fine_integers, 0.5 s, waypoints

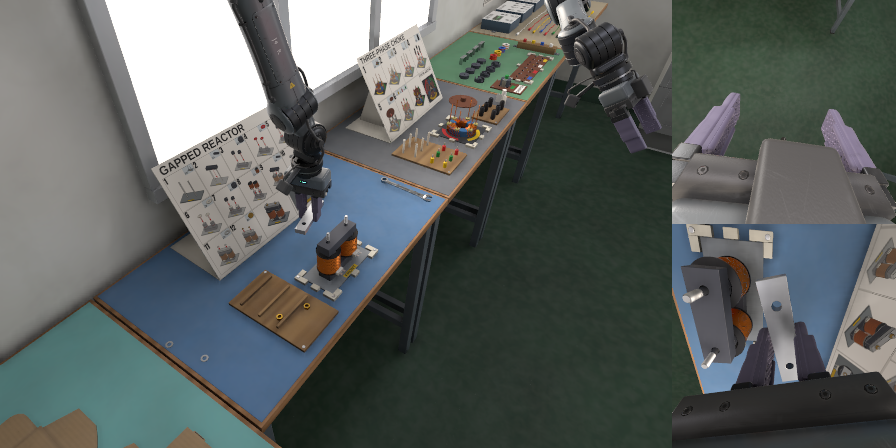R 51 -479 130, 0 0 -100, -92 -39 0, 25. L 563 0 333, 71 0 -71, 0 -100 0, 94. Base. Camera 647 -1016 799, -52 54 -66, 73 68 -1
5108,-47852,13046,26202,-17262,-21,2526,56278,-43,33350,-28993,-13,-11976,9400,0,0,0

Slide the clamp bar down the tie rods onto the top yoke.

12761,-47062,16534,23838,-20404,18,1859,56298,-32,33393,-28992,-14,-11970,9400,-24,-7,0
